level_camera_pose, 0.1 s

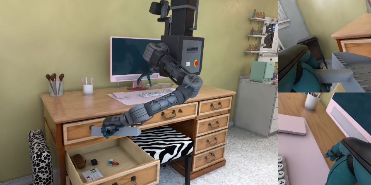R 58 342 1822, -6 99 -12, -98 -3 21, 96, tips 15 -12 123, 21 106 124, 4 106 125, -13 107 122. L -141 430 944, -27 90 33, 94 32 -10, 0, tips 14 -39 122, 20 -45 124, 5 -46 123, -12 -43 119. Base. Camera 1250, 1 22 97, 100 -3 0
R514586705494599488402497521096t500500500i500500500m500500500r500500500 L465608486473590533594532490000t500500500i500500500m500500500r500500500 B500500500

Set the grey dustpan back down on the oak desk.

L462593486476587544594532489000t513474488i498521488m500505497
